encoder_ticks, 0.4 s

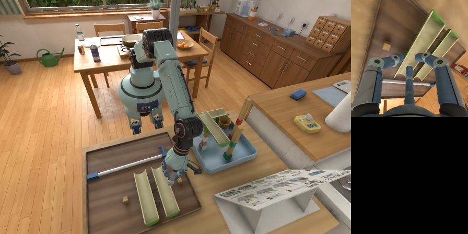R joints -1 44 73 -21 50 105, 636 -52 107, 14 -26 -96, -3 -97 26, 28, tips 0 -22 146, 19 11 146, -19 11 146. Torso joints 283. Base. Camera 938 -187 773, -65 29 -70, 37 93 5
2033,2553,2874,1814,2613,3241,28,0,-22,146,19,11,146,-19,11,146,283,0,0,2048

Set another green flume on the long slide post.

2033,2554,2878,1811,2607,3244,28,0,-22,147,19,10,146,-19,11,147,283,0,0,2048
